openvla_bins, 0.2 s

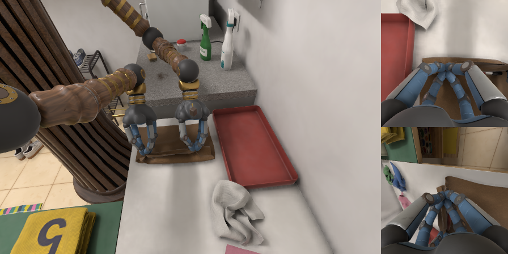R -177 90 682, 10 98 17, 68 -19 71, 0, tips 0 -6 180, 10 2 182, -5 11 179, -12 0 173. L 18 74 684, 10 98 17, -67 19 -72, 2, tips 0 14 178, 10 1 178, -4 -8 178, -13 2 172. Base. Camera 1419, -5 -68 -74

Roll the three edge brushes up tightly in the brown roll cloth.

128 126 132 125 128 128 0 128 128 128 128 128 128 128 128 128 128 128 128 128 125 132 123 128 129 0 128 128 128 128 128 128 128 128 128 128 128 128 128 128 128
